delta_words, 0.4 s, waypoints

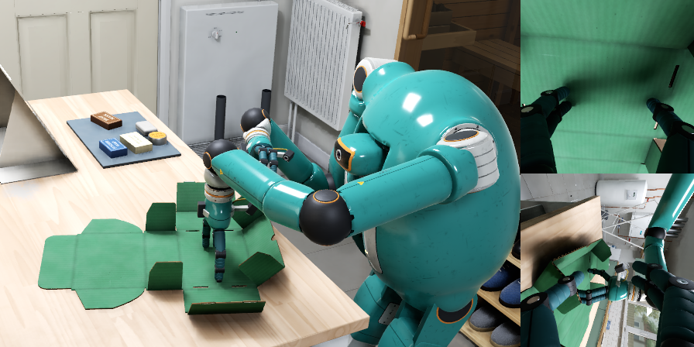R 65 777 1504, 10 24 -97, 16 -96 -22, 67, tips 0 -42 144, 12 43 145, -12 43 145. L -30 882 1366, -1 100 2, 18 2 -98, 109, tips 0 65 144, 12 -61 147, -12 -60 147. Base. Camera 900, 3 44 89, 100 -7 0

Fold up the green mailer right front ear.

R left 48 up 4 near 5 tipnear 2 open 4t500496501i500500500m500500500 L right 2 down 16 tipnear 1 tipright 1 close 15t500495502i500500501m500500501 B500500500
